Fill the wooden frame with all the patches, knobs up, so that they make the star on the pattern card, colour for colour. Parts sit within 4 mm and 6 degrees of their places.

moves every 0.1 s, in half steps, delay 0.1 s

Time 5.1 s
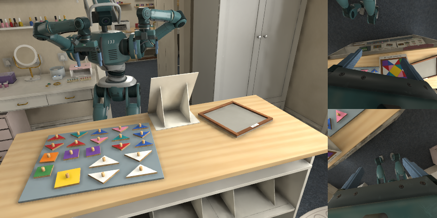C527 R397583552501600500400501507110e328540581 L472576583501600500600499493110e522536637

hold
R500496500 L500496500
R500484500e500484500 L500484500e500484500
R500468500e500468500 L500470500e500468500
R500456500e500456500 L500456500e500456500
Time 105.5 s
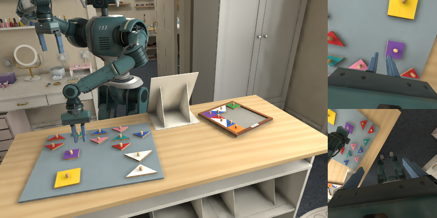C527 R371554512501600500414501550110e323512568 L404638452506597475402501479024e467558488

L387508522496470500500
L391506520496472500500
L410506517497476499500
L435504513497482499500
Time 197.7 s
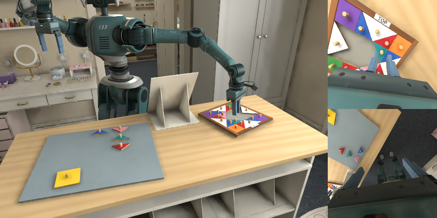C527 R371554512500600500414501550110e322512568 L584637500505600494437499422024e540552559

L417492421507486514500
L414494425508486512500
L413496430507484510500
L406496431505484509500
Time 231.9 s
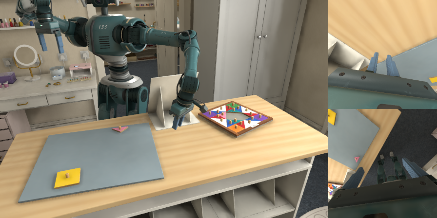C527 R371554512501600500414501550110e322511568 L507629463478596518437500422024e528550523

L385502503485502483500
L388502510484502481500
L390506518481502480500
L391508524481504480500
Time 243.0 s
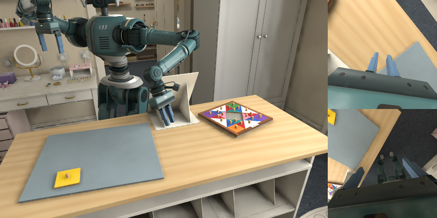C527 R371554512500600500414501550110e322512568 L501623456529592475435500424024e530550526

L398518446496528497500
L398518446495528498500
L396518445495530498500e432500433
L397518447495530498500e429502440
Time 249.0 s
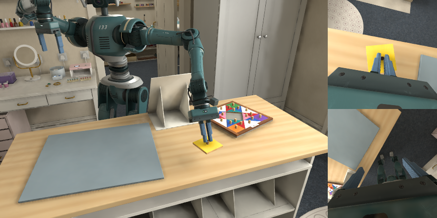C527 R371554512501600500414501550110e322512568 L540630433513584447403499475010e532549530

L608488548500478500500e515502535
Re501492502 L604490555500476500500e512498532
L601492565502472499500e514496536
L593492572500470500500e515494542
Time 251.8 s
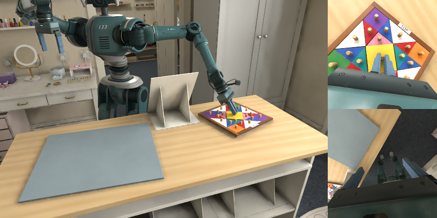C527 R371554512501600500414501550110e322511568 L591645518547584473451499413010e539548582

hold
hold
hold
hold
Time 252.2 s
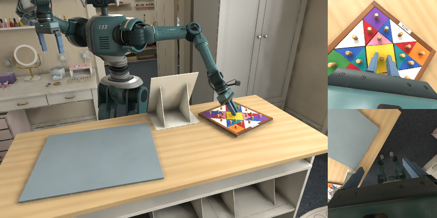C527 R371554512501600500414501550110e322511568 L591646518547584473451499413023e539549582

hold
L500480500
L502454499
L504426498
L509406495
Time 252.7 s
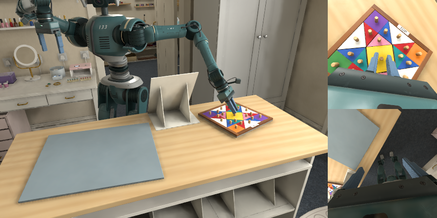C527 R371554512501600500414501550110e322511568 L591643518547584473451499413023e539545582

L516398492
L523400488
L528412488e488454499
L530428489e492474502
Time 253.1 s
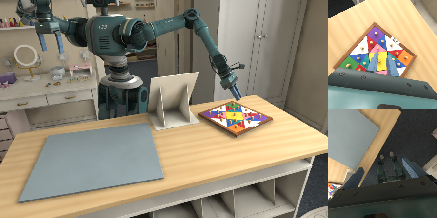C527 R371554512501600500414501550110e322511568 L594621516547584473451500413023e536529582

L524450490e496490502
L519468493
L510486497
hold
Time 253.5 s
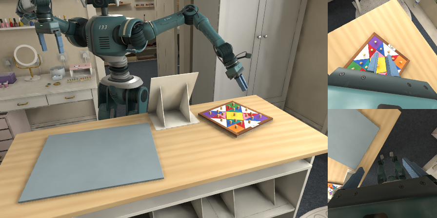C527 R371554512501600500414501550110e322512568 L598610515547584473451499413023e535526583

L500498500
hold
L500500500
hold
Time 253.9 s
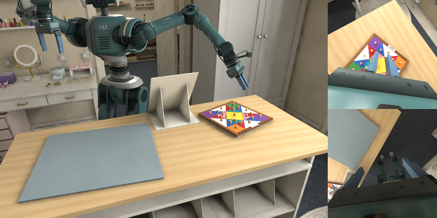C527 R371554512501600500414501550110e322511568 L599609514547584473451499413023e535526583

hold
hold
hold
hold
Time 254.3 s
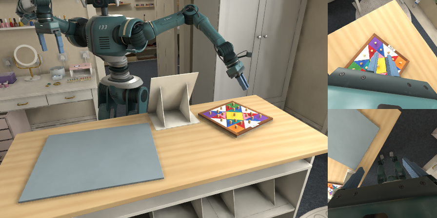C527 R371554512501600500414501550110e322512568 L599609514547584473451499413023e535526583

done
